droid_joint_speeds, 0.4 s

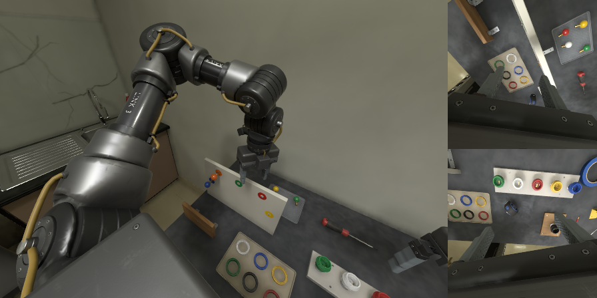R joints 135 25 -126 123 -57 27 -18, 440 -199 329, 0 0 -100, 36 -93 0, 110. L joints 126 29 -111 123 -71 25 56, 441 200 329, 0 0 -100, 81 -59 0, 64. Torso joints 784. Base. Head 40 36. Camera 117 58 695, 62 52 -59, 64 -77 0

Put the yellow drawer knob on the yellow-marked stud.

[0.00, -0.03, 0.02, 0.00, 0.00, 0.01, 0.03, 0.00, 0.00, 0.03, -0.01, 0.01, 0.00, -0.01, -0.02, 0.42, 0.000, -0.004, 0.000, 0.089, 0.00, 0.00]
